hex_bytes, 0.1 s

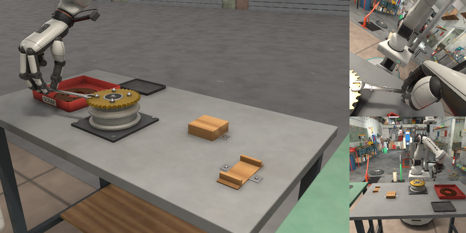R -379 311 968, -3 100 -4, -70 -5 -71, 8, tips 21 50 177, 34 77 177, 8 82 177, -15 61 80, -31 60 72. Base. Camera 409, -1 39 92, 100 1 0

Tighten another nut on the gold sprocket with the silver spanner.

800800800800800800FFF800800800800800800800800800800800800800800800800800800
